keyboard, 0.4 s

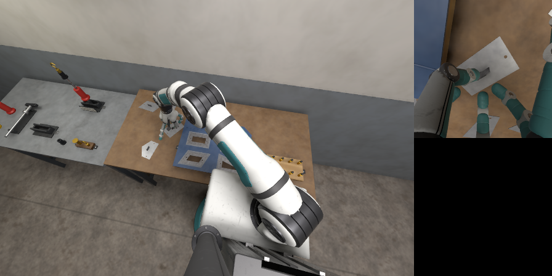R -211 868 519, 0 100 0, -69 0 72, 27, tips 0 -22 146, 113 -37 129, 13 18 146, -13 17 146, -43 -14 147. Base. Camera 922, 0 90 44, 100 0 0

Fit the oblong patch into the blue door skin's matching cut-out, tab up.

> a1 f24
